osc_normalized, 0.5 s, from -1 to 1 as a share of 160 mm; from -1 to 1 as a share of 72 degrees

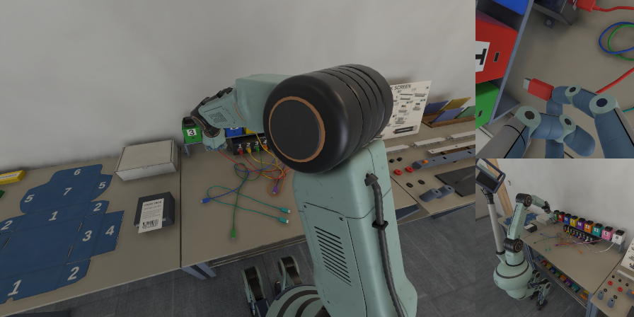R 574 163 152, 40 -8 -91, -91 9 -41, 12, tips 0 28 102, 7 1 145, -5 3 144. Base. Camera 60 192 644, 64 -16 -75, -24 -97 0

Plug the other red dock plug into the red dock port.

[0.210, -0.014, -0.016, 0.048, 0.029, -0.069, 1.00, 0.000, 0.000, 0.000, 0.000, 0.000, 0.000, 0.000, 0.000, 0.000, 0.000, 0.000, 0.000]
